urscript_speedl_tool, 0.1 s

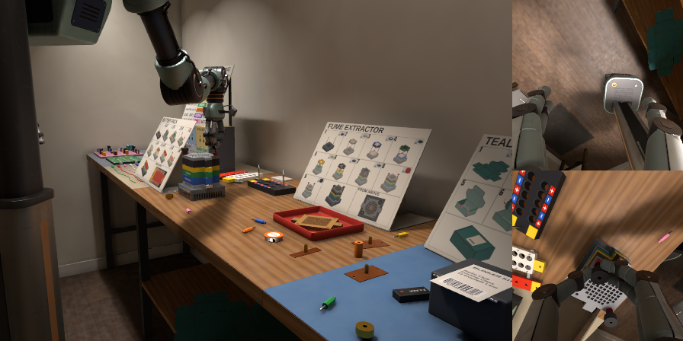R -142 162 1402, 0 100 0, -39 0 -92, 14, tips 0 -16 144, 12 12 144, -12 19 146. L -759 129 1277, 0 100 0, 99 0 -14, 126, tips 0 75 145, 12 -74 147, -12 -74 147. Base. Camera 350, 0 18 98, 100 0 0

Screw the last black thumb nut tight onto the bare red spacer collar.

speedl(in_tool([0.001, -0.002, -0.039, 0.00, 0.00, 0.00]), a=5) # right
rq_move(255) # right
set_thumb([0.000, 0.000, 0.000]) # right
set_index([0.000, 0.010, 0.009]) # right
set_middle([0.000, -0.012, -0.005]) # right
speedl(in_tool([0.003, 0.000, 0.001, 0.00, 0.00, 0.00]), a=5) # left
rq_move(0) # left
set_thumb([0.000, 0.000, 0.000]) # left
set_index([0.000, 0.000, 0.000]) # left
set_middle([0.000, 0.000, 0.000]) # left
set_base([0.000, 0.000, 0.00])
